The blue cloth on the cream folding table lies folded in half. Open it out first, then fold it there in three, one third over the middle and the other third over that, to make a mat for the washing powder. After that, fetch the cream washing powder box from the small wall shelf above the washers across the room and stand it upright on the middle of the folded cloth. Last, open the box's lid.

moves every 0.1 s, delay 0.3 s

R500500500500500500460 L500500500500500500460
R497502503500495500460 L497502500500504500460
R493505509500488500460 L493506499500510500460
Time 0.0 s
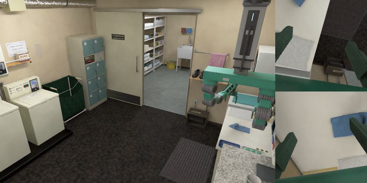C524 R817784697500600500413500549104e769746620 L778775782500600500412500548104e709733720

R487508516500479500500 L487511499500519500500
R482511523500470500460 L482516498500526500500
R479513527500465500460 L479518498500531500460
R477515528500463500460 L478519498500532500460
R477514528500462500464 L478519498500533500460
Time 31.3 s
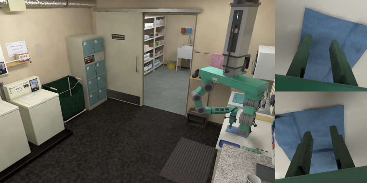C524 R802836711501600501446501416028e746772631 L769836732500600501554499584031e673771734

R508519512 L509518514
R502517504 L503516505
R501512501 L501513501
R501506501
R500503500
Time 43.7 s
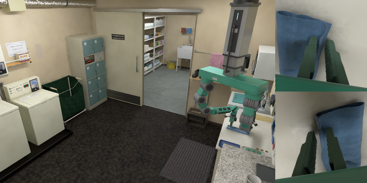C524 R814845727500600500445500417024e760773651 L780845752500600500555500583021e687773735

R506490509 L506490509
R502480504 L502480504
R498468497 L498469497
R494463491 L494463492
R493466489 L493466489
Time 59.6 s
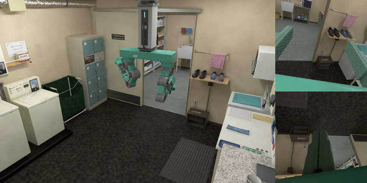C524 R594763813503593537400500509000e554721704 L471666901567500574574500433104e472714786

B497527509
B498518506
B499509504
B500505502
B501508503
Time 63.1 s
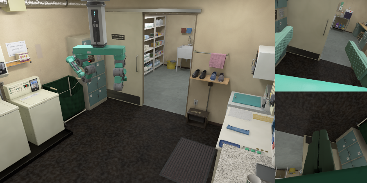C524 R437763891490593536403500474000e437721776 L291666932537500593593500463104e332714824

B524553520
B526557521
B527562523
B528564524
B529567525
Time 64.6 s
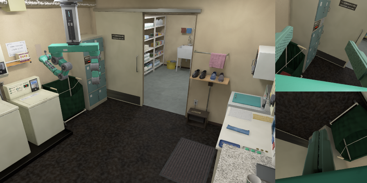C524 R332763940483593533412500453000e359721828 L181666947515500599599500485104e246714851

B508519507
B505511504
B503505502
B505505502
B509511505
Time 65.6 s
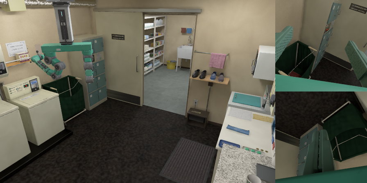C524 R304763950481593532415500447000e337721839 L153666947509500600600500491104e223714856

B539546520
B542550522
B544553523
B546554524
B546555524
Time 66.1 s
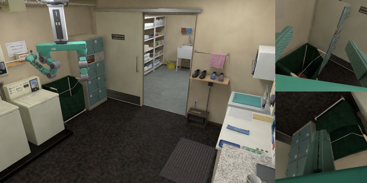C524 R276763964479593531418500443000e316721856 L125666953503500600600500497104e201714865

B547556524
B546555524
B545553523
B543551523
B540547521
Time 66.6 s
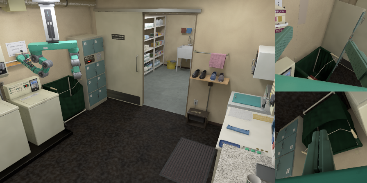C524 R235763981476593529423500436000e284721877 L085666957495500600600500505104e168714876

B537544519
B533539516
B528533514
B523527512
B518521510
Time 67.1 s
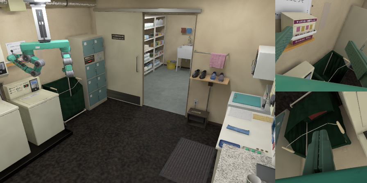C524 R196763994474593527429500430000e253721894 L049666958487500599599500513104e138714884

B512514506
B506507503
hold
hold
hold
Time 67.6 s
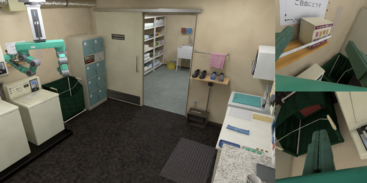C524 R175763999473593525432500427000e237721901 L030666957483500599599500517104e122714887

hold
L499501501500501500500
L496504509499504500500e486503501
Re500501500 L492508519498508500500e469508503
L486513531496513501500
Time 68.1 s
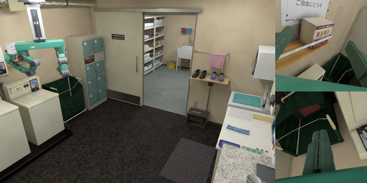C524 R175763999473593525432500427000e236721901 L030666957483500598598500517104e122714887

L482517540495518501500
L479518545495520501500
L479519545495520501500
L479520543495519501500
L479520542495519501500
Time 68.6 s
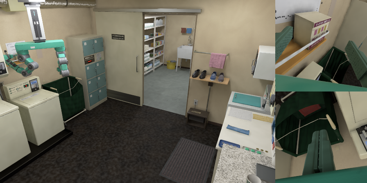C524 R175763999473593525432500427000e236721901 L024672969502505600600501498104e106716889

L479520541495519501500
L480518540495518501500
Re500499501 L483516534495515501500e457469526
L487513526496512501500
L492508515498507501500
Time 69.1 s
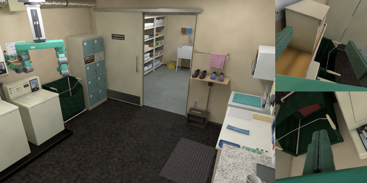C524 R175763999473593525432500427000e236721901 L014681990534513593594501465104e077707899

hold
hold
hold
hold
L498505508
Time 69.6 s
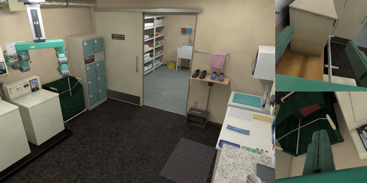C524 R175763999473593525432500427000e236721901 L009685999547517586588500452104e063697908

L496511516
L497515525
L500514528
L506511529
L510506527
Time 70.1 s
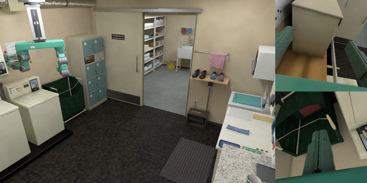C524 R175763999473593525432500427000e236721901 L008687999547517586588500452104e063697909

L513502526
L514501525
L514501525
L514501525
L513501523
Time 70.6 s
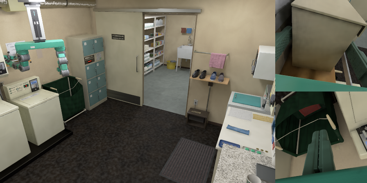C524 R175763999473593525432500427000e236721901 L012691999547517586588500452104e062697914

L511501519
L507501511
hold
L500500500
hold
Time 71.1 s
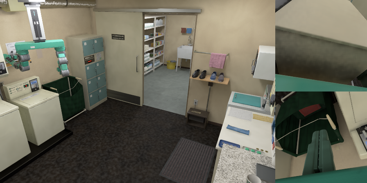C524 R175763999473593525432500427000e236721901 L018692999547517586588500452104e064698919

hold
L500500500500500500485
hold
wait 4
L500500500
hold
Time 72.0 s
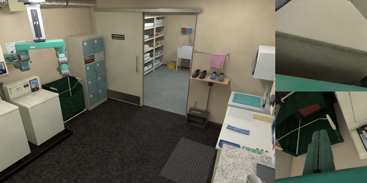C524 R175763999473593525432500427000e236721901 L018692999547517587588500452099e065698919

L500500500499500500495
hold
hold
hold
hold
hold
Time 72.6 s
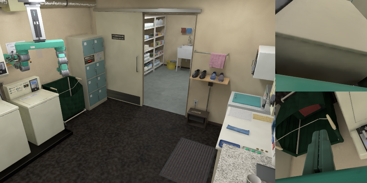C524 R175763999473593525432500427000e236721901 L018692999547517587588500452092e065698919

L499490499
L499479498
L499468497
L499465497501500500500
L499465497
L501465496
L511470490
L523478483
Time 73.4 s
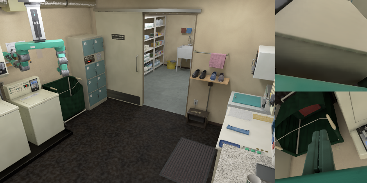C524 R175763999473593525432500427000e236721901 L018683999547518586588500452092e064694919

L536488476
L542496473
L546501472
L548504472
L549510477501503499500
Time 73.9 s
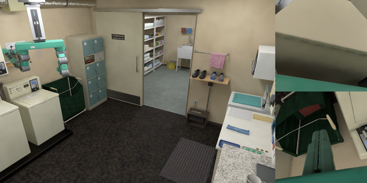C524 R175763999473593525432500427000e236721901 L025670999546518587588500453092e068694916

L549519482501505499500
L549529489500507500500
L548535494500508500500
L547539498500508500500
L546541499501508499500
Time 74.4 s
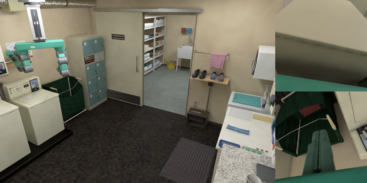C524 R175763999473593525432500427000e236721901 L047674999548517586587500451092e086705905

L545542499500508500500
L543543498500508500500
L541543498500507500500
L540545498500507499500
L540546498500507500500
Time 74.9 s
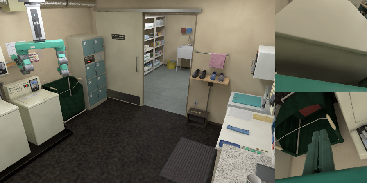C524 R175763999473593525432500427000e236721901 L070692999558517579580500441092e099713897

L539545499500507500500
L540545498500507500500
L539546498500507499500
L538545498500507500500
L538545498500506500500
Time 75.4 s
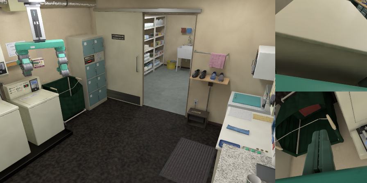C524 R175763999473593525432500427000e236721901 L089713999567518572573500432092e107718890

L538544498500506500500
L537542498500506499500
L530534499500506500500
L522525499500504500500
L511513499
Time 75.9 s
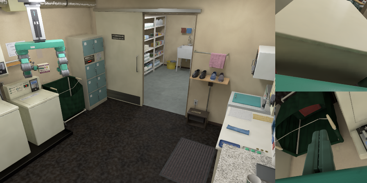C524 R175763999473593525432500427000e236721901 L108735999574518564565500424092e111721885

L504505499
hold
hold
hold
B498498499
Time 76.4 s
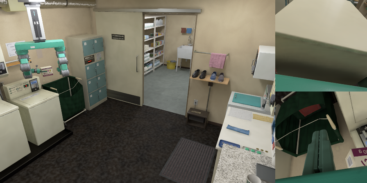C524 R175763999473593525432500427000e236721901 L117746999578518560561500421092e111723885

B494494498
B488488496
B482482493
B475476490
B469470488
B464464486
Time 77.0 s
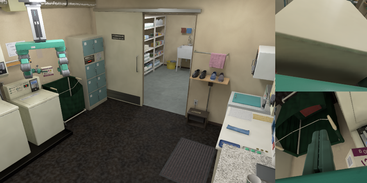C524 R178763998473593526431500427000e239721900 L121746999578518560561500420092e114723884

B460460485
B455457483
B453455482
B451452481
B449450481
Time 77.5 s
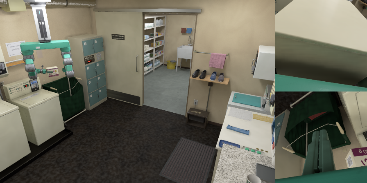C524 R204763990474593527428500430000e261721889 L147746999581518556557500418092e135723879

B448449480
B449451480
B449452480
B451453482
B453454483
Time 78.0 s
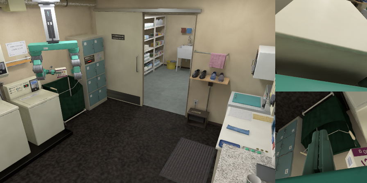C524 R244763974476593528424500436000e293721870 L188746988585518550551500414092e167723868

B458458484
B462462485
B467468487
B471472489
B477478491
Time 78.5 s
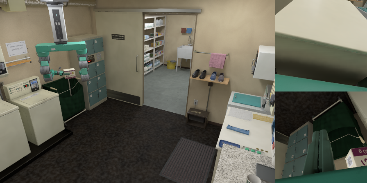C524 R281763957478593530419500441000e323721849 L226746974588518545545500411092e197723856

B483484493
B490490496
B496495498
B497495499
B494490497
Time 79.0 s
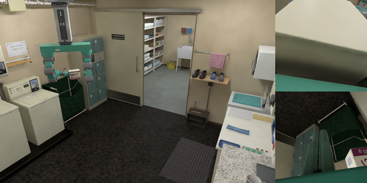C524 R301763946479593531417500444000e339721837 L246746965589518541542500409092e213723849

B488481494
B482473491
B478465488
B474460486
B470454485
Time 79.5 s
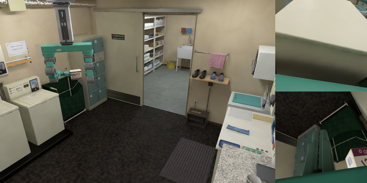C524 R307763944480593531417500445000e344721834 L252746964590518540541500409092e218723847

B467449484
B465446482
B463443480
B461440480
B460439480
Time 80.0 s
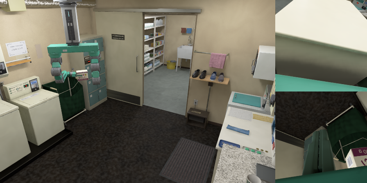C524 R335763933481593532414500449000e367721822 L282746956592518535536500407092e242723841

B460438480
B462441480
B463442480
B464445481
B467449483
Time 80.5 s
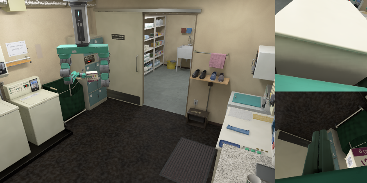C524 R375763916484593533410500456000e398721802 L324746942594518529529500404092e275723831

B470454485
B473459486
B478465488
B482471490
B487479493
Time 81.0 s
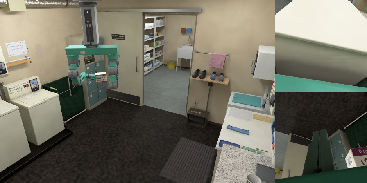C524 R410763898486593534408500462000e425721783 L360746927596518522523500403092e304723819

B491487496
B496494498
B498495499
B497490497
B493481494
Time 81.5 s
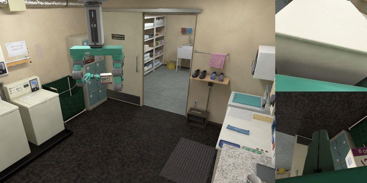C524 R426763888487593535407500465000e438721773 L378746919597518519520500402092e318723813

B490471491
B487463489
B485455487
B482449485
B480444483
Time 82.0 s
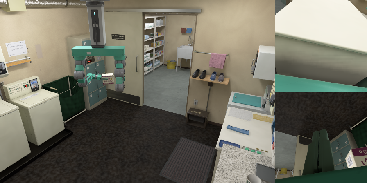C524 R435763884488593535406500466000e445721769 L386746916597518518518500402092e326723811

B479441482
B477436481
B476434481
B476432480
B476432479
